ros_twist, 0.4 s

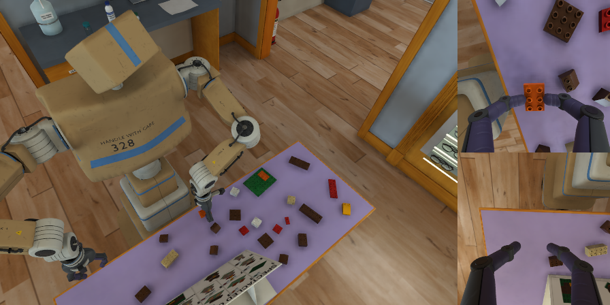R 312 -341 862, 0 0 -100, 0 100 0, 43, tips 0 -30 146, 0 30 147. L 316 96 758, 1 -1 -100, 98 -17 1, 25, tips 0 22 130, 0 -19 131. Base. Camera 771 -146 1861, -47 37 -80, 60 80 2

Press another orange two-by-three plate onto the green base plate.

right_twist: {linear: {x: 0.000, y: 0.002, z: 0.001}, angular: {x: 0.00, y: 0.00, z: 0.00}}
right_gripper: {position: 0.044}
right_thumb: {thumb_x: 0.000, thumb_y: 0.000, thumb_z: 0.000}
right_index: {index_x: 0.000, index_y: 0.000, index_z: 0.000}
left_twist: {linear: {x: 0.005, y: 0.263, z: 0.003}, angular: {x: 0.01, y: -0.01, z: -1.25}}
left_gripper: {position: 0.010}
left_thumb: {thumb_x: 0.000, thumb_y: -0.007, thumb_z: -0.002}
left_index: {index_x: 0.000, index_y: 0.010, index_z: -0.005}
cmd_vel: {linear: {x: 0.000, y: 0.000}, angular: {z: 0.000}}
